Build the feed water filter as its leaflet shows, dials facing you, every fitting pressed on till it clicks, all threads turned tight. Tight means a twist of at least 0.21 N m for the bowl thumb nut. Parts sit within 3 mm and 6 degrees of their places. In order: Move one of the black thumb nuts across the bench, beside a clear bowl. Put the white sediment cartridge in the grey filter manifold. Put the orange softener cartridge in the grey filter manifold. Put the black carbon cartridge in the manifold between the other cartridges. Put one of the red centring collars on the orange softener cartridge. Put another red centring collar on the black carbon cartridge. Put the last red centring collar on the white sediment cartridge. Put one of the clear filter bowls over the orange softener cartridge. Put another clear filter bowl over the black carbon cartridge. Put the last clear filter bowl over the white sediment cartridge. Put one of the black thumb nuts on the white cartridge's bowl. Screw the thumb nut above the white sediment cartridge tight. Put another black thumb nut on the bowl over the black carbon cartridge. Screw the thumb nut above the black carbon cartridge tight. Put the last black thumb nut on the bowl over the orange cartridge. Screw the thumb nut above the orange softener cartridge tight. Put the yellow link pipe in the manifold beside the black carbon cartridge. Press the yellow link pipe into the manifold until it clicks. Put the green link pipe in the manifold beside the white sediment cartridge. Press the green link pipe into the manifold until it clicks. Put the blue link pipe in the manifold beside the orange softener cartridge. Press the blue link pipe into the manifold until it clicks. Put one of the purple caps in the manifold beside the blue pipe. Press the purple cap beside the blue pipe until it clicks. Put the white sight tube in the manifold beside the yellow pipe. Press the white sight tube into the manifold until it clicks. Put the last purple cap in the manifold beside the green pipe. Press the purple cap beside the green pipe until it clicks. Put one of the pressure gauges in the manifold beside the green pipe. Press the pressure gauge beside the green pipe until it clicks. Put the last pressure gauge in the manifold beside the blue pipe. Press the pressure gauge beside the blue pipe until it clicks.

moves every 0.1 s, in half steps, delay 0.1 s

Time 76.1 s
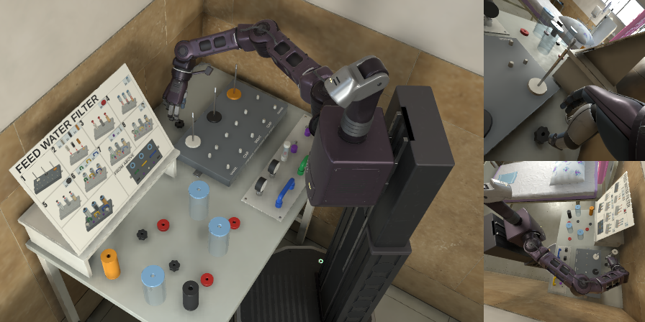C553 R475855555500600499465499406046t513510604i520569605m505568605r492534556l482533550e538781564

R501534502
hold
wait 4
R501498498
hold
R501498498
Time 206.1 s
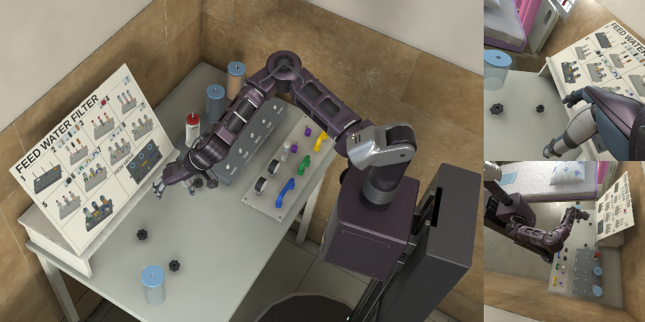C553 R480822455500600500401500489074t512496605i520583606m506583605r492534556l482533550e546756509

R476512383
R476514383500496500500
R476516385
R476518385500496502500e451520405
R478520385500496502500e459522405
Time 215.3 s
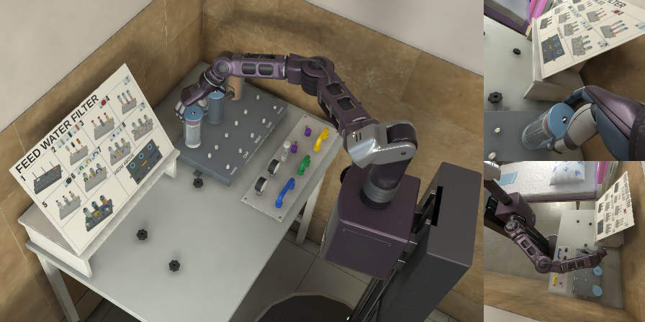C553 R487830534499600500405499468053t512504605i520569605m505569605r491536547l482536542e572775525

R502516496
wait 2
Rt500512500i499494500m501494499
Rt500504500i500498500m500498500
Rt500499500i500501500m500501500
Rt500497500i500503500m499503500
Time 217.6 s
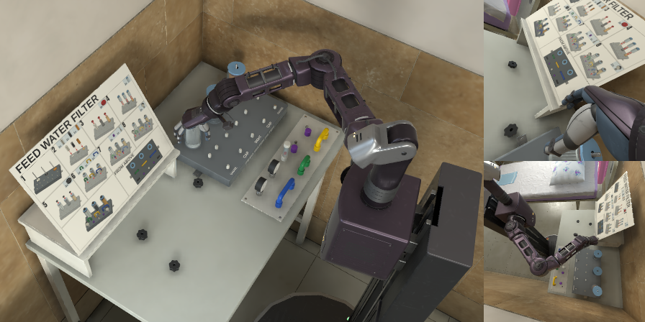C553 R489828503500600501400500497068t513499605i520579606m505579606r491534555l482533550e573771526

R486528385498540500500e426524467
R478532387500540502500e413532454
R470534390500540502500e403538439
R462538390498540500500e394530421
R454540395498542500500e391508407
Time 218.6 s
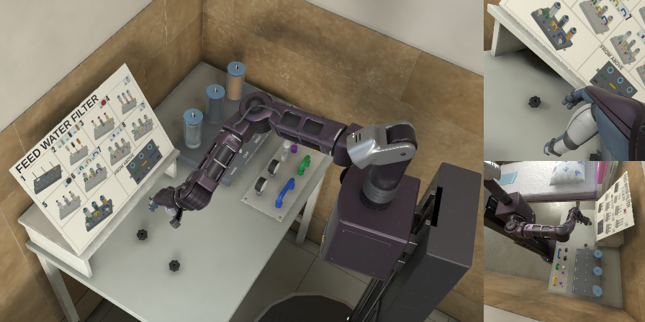C553 R471848454500600500419500559068t513499605i520579606m505579606r491534555l482533550e530778489

R478554466500514500500
R493534484500506500500
hold
R500502500
hold
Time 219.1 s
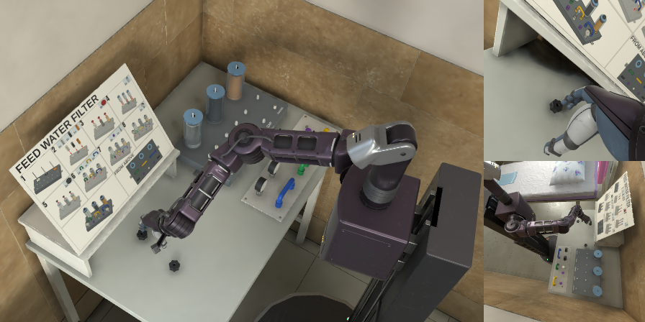C553 R465859446500600500427500569068t513499605i520579606m505579606r491534555l482533550e526786474

hold
R500506500t500504500i500496500m500496500
R496514502
R492518503t500504500m500495500
R490514505t500504500i500497500m500495500
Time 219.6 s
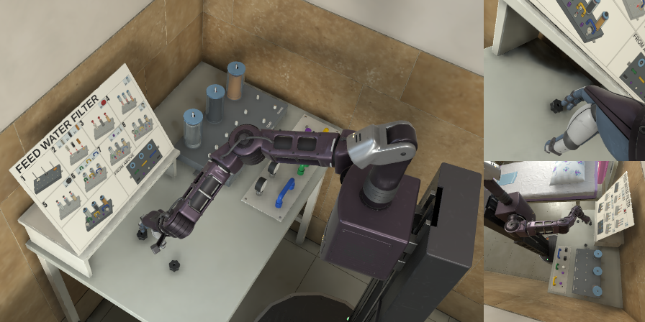C553 R465860446500600500427500569062t513502605i520576606m505577606r491534555l482533550e526788474

R488510507i500496500
R485506509t500501500i500501500m500499500
R483502509t500506500i500498500m500497499r500500499
R483500509500502502500t500501500i500499500m500498500r500499500
R483502509t500507500i499496500m500496500r500500499l500500499
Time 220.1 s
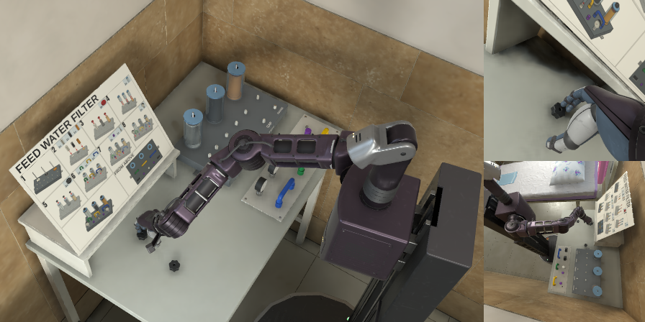C553 R461863449500600500427500569055t513506605i520574606m505572605r491534555l482533550e526790471

R485502509t500501500i499500500m501500500r500500501l501500500
R484506507t500499500i500499500m501502500
R486510507
R490516505i501500500
R492516505
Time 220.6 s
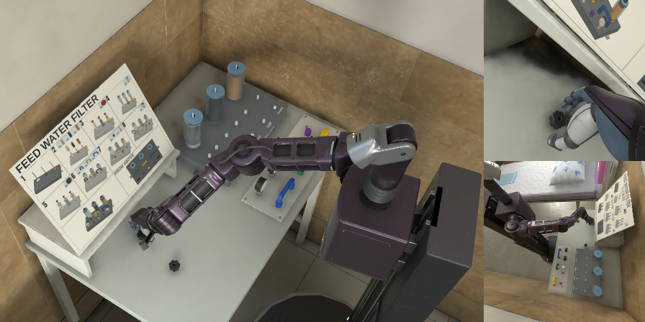C553 R457865451500600500428500569051t513508605i520571606m506571605r491534556l483533550e526792468

hold
R500502500
hold
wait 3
Rt500504500i500496500m500495500
hold
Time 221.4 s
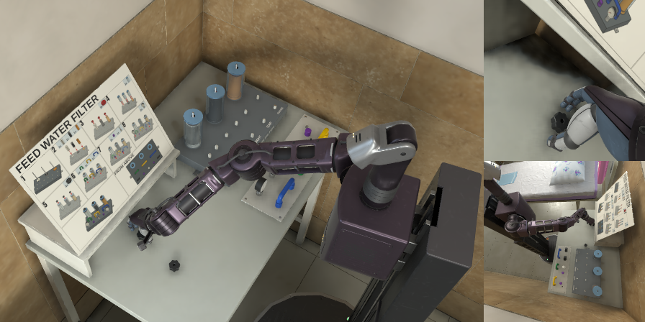C553 R455867452499600500428500569052t513508605i520572606m506572605r491534556l483533550e527794466

Rm500495500
Rt500504500i500495500m500495500
Rt500504500i500495500m500495500
Ri500494500m500495500
Rt500504500i500494500m500495500
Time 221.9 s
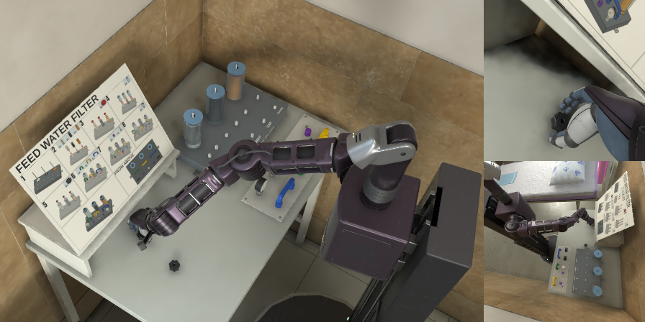C553 R455867452499600500428500569039t513513605i520565606m506564605r491534556l483533550e527794466

Rt499505500i500494500m500495500
Ri500494500m500495500
Rt500505500i500493500m500495500
Rt500503500i500493500m500495500
Rt500504499i499497499m500499499
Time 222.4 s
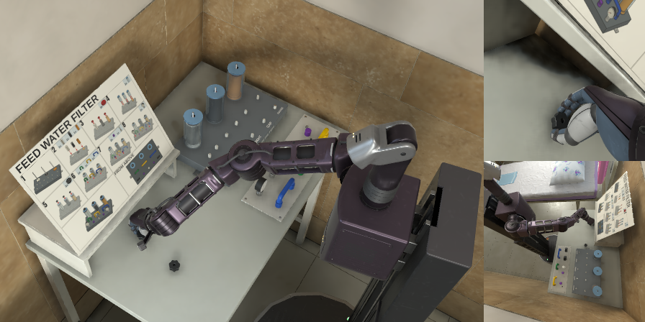C553 R455867452499600500428500569027t512518605i520556606m506557606r491534556l483533550e527794466

Rt501510497i499496498m499497498r500500499l500500499
Rt502517496i499495498m499495498r500500497l500500498
R513498491t502517496i499493498m499493498e503504512
R533492478i499492498l500500498
R553482484500498500500t501515496i498491497m500492497r500500498l501500498
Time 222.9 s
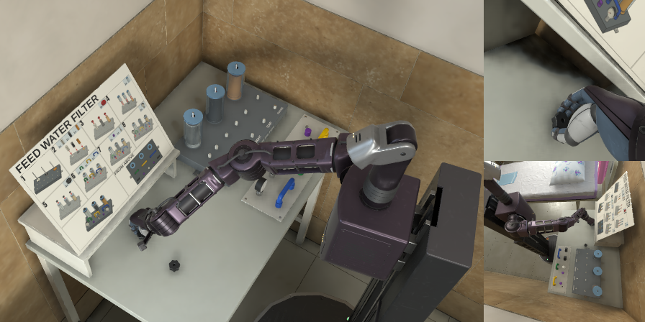C553 R456867451500600500428500569024t513520604i520556606m505557605r492534553l482533548e527794467

R567468507500492500500r500500498
R571454537500488500500r500500498l500500498
R566444559500484500500e525432602
R563440574500482498500i499492498r500500498l500500498e535420604
R560438580500482498500e549424603
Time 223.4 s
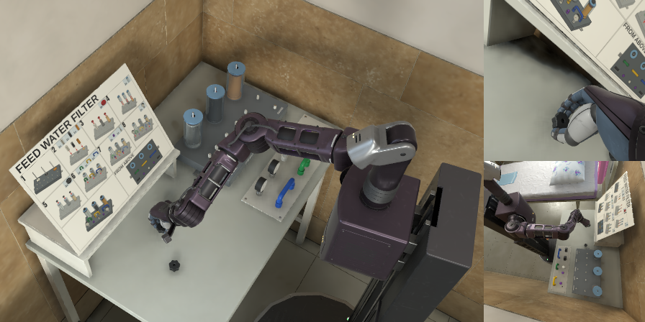C553 R471858456498600500423499564024t513519604i520555605m505556605r492534551l482533546e531786487

R554438582500482498500
R548436587500482498500t500515496r500501498l500501499
R540438589500482498500
R534440590500482498500
R529440592502482498500
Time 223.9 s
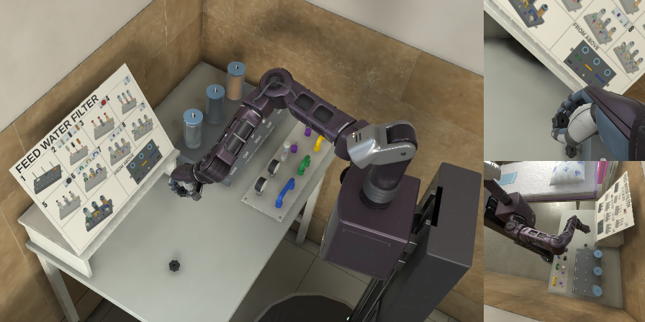C553 R484843477499600500414500550024t512520604i520555605m505556605r492534548l482534544e547770511

R521440595502482500500
R515442597500482500500
R509446600500482500500
R505450600500482500500
R501450602502484500500e549476517
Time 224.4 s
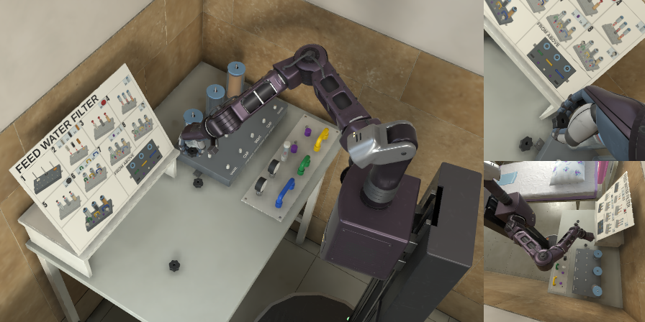C553 R489827505500600500406500535024t512519604i520555605m505556605r492534548l482534544e571761525

R497454600502484500500
R493460603502484500500
R493474593500484500500
R495492571500488500500
R497504542502492500500
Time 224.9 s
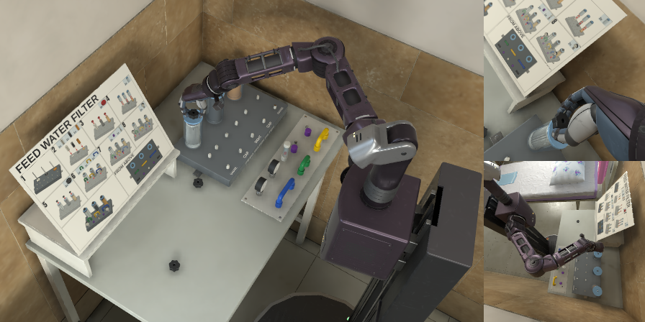C553 R488818530500600499402500522024t512519604i520555605m505556605r492534548l482534544e576759527

R499504518
R500500502
hold
hold
hold
R502506494
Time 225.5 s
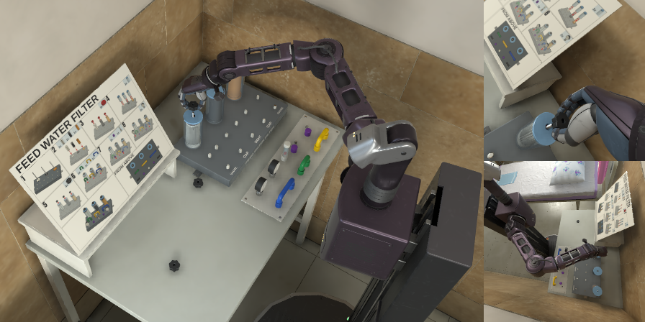C553 R487819534500600500402500519024t512519604i520555605m505556605r492534548l482534544e576760527

R501514492
R502520494
R500522496
R500522498
R502520498500504500500
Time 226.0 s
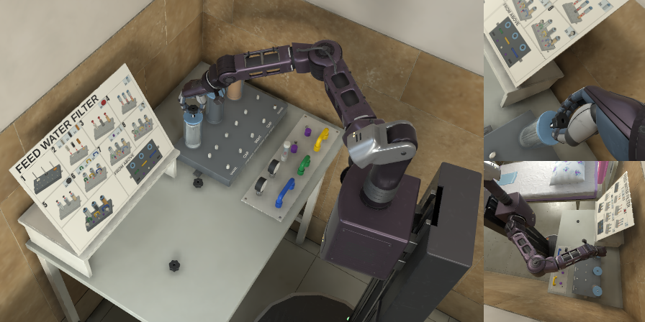C553 R487823533500600500402500519024t512519604i520555605m505556605r492534548l482534544e575762527

R502514496500522500500e490492497
R502504496500548500500e488486495
R504500496500578498500e479502493
R502500498500594500500
R502498498502570502500
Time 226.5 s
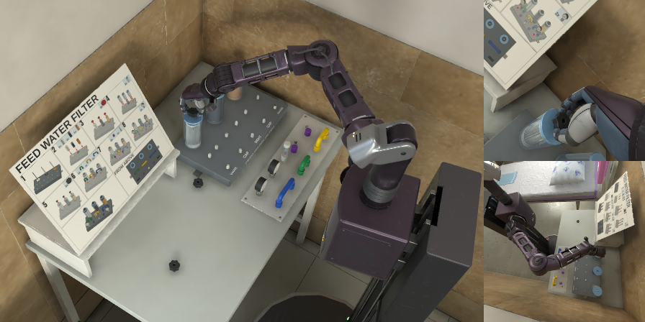C553 R487826533500600500412501547023t510520604i520555605m505557605r492534548l482534544e572761526

Rt504514497m500491497r500501499l500501499
R504500496500508500500
hold
hold
hold
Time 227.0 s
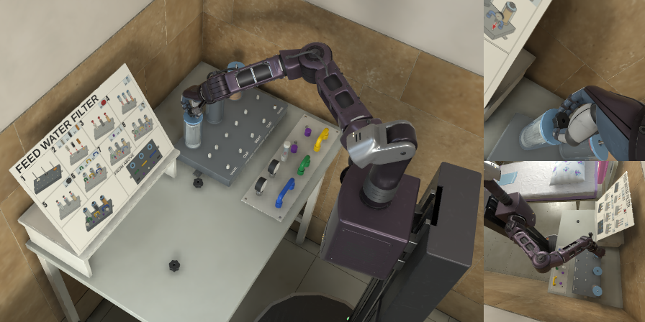C553 R487826534499600500431499572023t511520604i520555605m505557605r492535547l482535543e569762524

Rt502507499i499496499m500495499
Rt501500500i500499500m500499500
Rt500498500i500502500m500502500
Rt500496500i500504500m500504500
Rt500490500i500513500m500510500r500500501l500500501
R502498498t501484500i500522499m500519499r500498503l501497503
Rt501487500i500516499m500514499r500499505l500499503
Rt501492500i500507499l501498503
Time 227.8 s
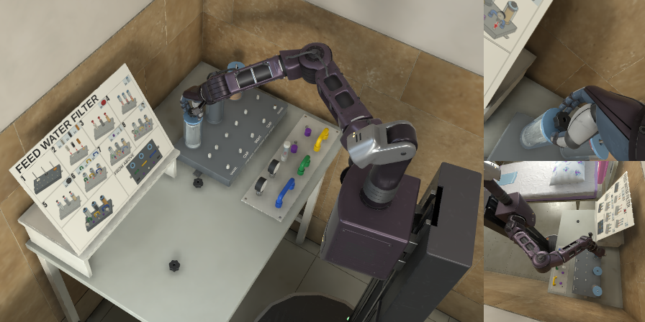C553 R487826533500600500431500572052t511508604i520573606m505573605r492534549l482534544e569762524

Rm500501500r500500502l500500504
Rr500500502
Rl500500503
Rm500499500r500500502
Rr500500502
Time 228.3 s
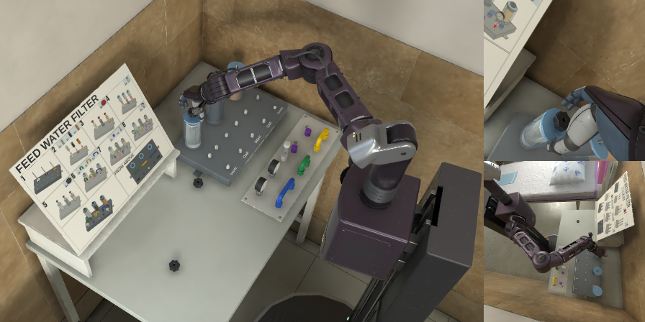C553 R487826533500600500431500572061t512503604i520576605m505576605r492534554l482533550e569762524

hold
R489498493
R469498486r500500501
R451498491
R443500510
R450500534
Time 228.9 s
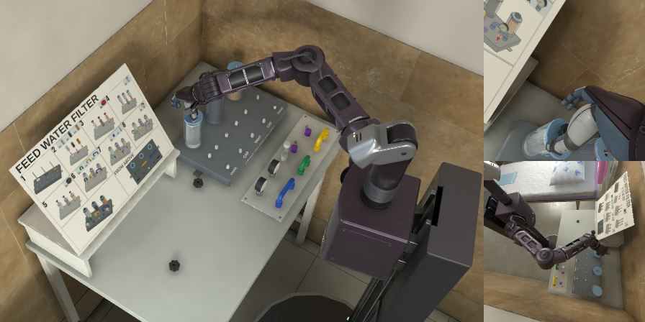C553 R481826533500600500431500572061t512503604i520576605m505576605r492534555l482533550e564763522

R467498550
R492496555e485504493
R518498551
R534498532500496500500
R542498505500492500500
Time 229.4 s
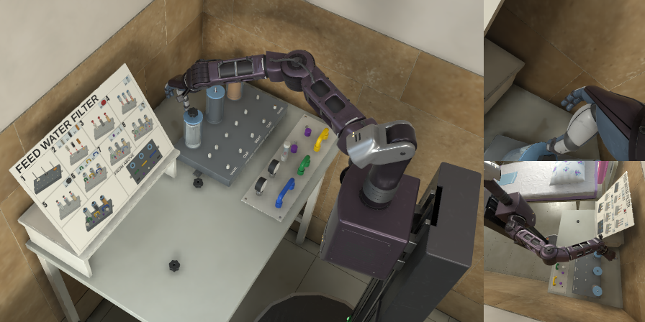C553 R477826545500600500431500572061t512503604i520576605m505576605r492534556l482533550e558764519

R539498483500490500500
R530498472500490500500
R520500465500488500500t501493499
R507498459500488500500t504492499
R495498460500488500500t506491500
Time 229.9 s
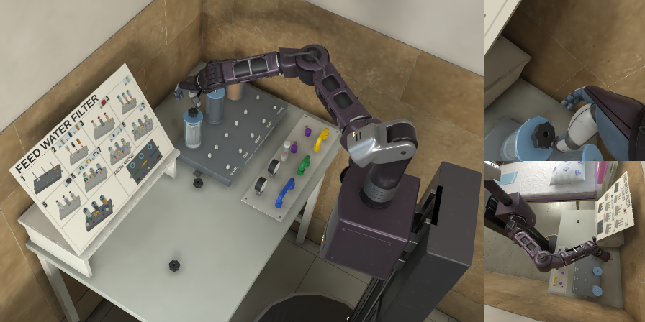C553 R484826542500600500424500565056t507507604i520576605m505576605r492534556l482533550e567764524

R481498463500488500500t508494500
R472498472500488500500t509498501
R467498484500488500500t509501501
R468500498500488500500t506504501
R473500510500488500500t503506501
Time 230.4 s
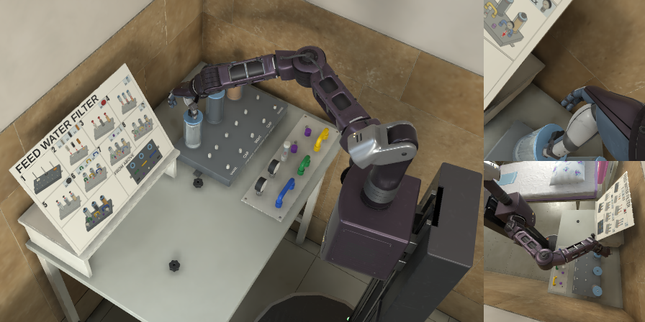C553 R479826536500600500418500557068t516495604i520576605m505576605r492534556l482533550e565764523

R483500519500490502500t500507500
R496498522500490502500t497507500
R508498522500488500500t494507500
R519500519502488500500
R529500512502488500500t491501500e527492512
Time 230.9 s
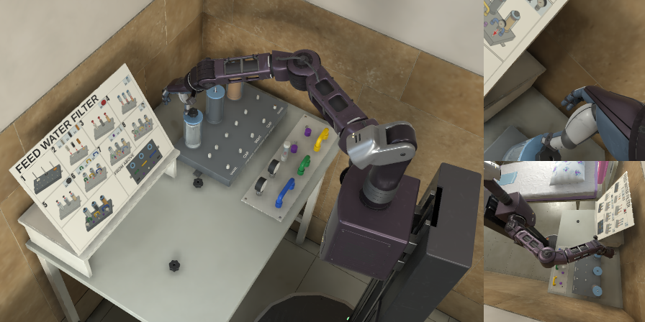C553 R476826540500600499412500548056t522507604i520576605m505576605r492534556l482533550e562766521

R534502500500488500500t489496500e531490514
R533502488500488500500t487489500e529496514
R528504474500486500500t489483500e525500512
R515504463500486500500t495479500e515502507
R501500460500488500500t501482499
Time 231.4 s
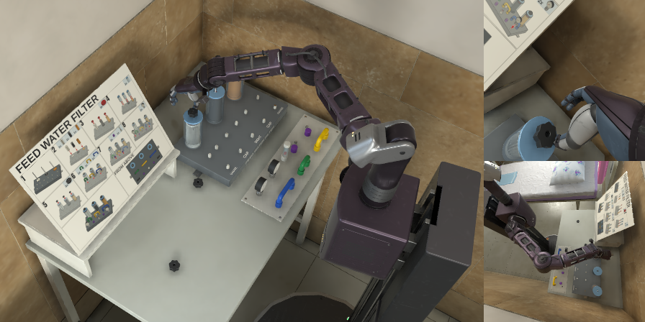C553 R483826538500600500407500538057t503506604i520576605m505576605r492534556l482533550e569764525

R487500463500488500500t506488499
R476500472500488500500t509494500
R473500486500488500500t508500501
R472498496500488500500t507504501
R474498508500488500500t505508501
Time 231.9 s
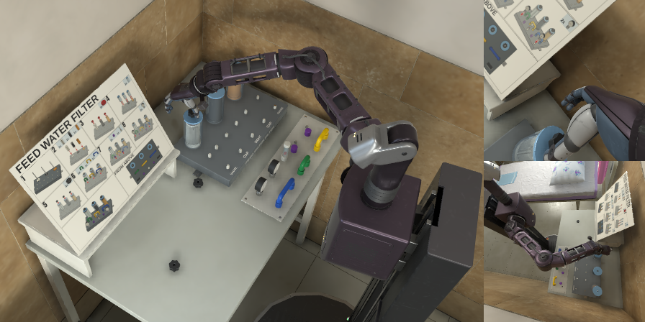C553 R478826533500600500404500529072t512491603i520576605m505576605r492534556l482533550e566765523

R481500517500488500500t501510501
R494500525500488500500t496511501
R508502526502488500500t493509501
R520502523502488500500t487508501
R529504516502488500500
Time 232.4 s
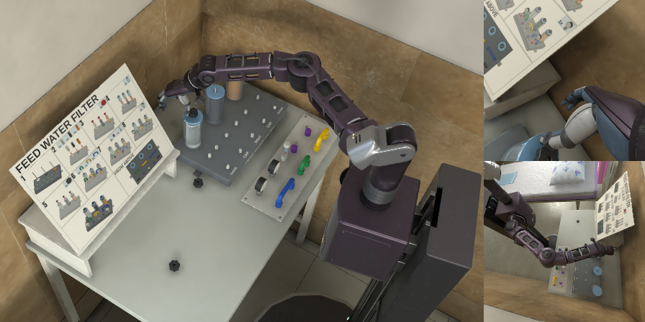C553 R475826536500600500402500519056t525508604i520576605m505576605r492534556l482533550e562767521

R534506504500486500500t484495500
R537506489500486500500t487489499
R530506476500488500500t493483499
R518502465500488500500t500482499
R501500460500488500500t505485500
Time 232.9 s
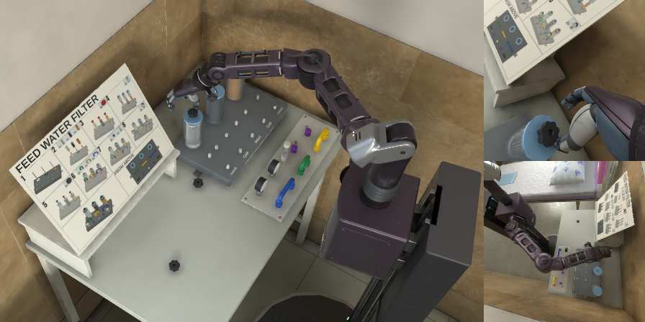C553 R482826536500600500400500508059t502504603i520576605m505576605r492534556l482533550e570768525

R489498463500488500500t508491500
R480498471500488500500t511497501
R473498482500488500500t512502501
R470500494500488500500t510507502
R470500506500488500500t504511501
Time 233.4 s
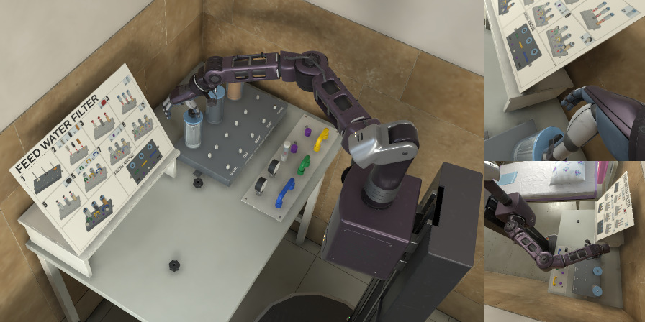C553 R478826530500600500400500498071t515492603i520576605m505576605r492534556l482533550e567769524

R481500517500488500500t499512501
R496500524500488500500t495511500
R510502525500488500500t493507500
R521502521500488500500t491502500
R531502512502488500500t489496500
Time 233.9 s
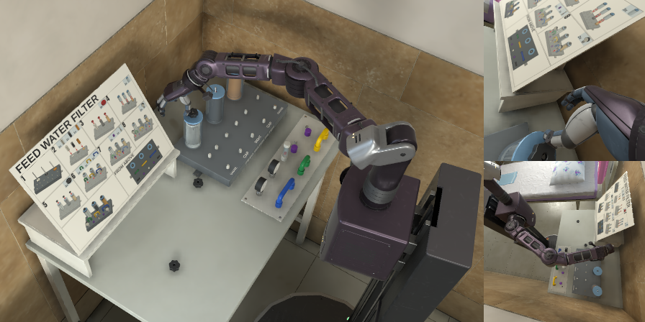C553 R475826534500600499401500488051t522512603i520576605m505576605r492534556l482533550e561772521

R536504503502488500500t488491500e527496516
R537504491500486498500t489484501
R535506480500486498500t494479501
R524504466500488498500t501477501
R509502459500488500500t508481500
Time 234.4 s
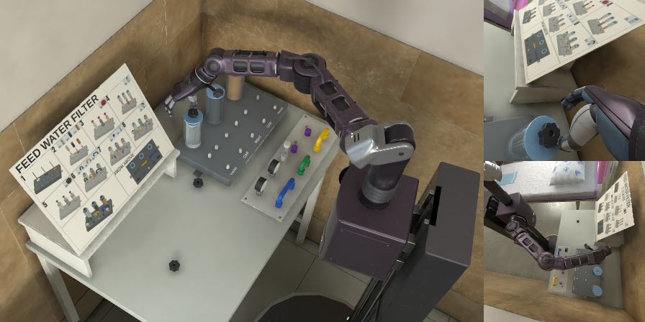C553 R481826534500600500402500478055t500509603i520576605m505576605r492534556l482533550e566771524

R493498460500488500500t513489500
R480500469500488500500t514497501
R473500482500490500500t512503501
R471500494500490500500t507508501
R476500506500488500500t501511501
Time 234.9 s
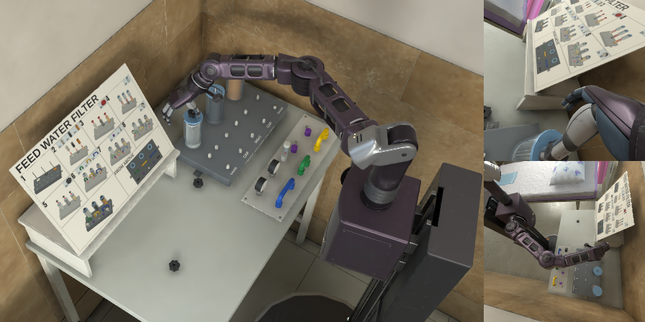C553 R478827528500600500405500468071t521493603i520576605m505576605r492534556l482533550e562773521

R483500517500488500500t496512501
R494500525500488500500t493509501
R506502528500486500500t491506501
R520504523500486500500t486500501
R533504514500486500500t486495500
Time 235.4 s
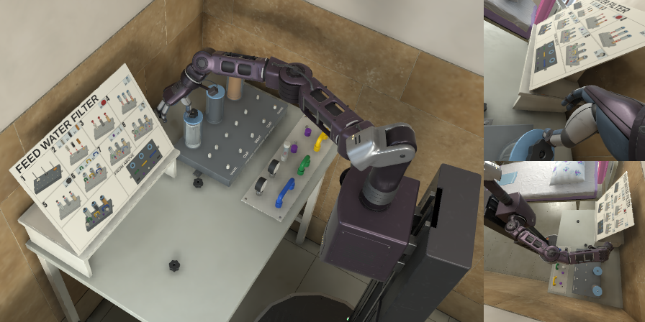C553 R475826531500600499409499459050t523513603i520576605m505576605r492534556l482533550e557774518

R540506505502488500500t486489500
R544506495500488498500t491484500
R537506491500490498500t497478500
R528504492t503474501
Rt508472501
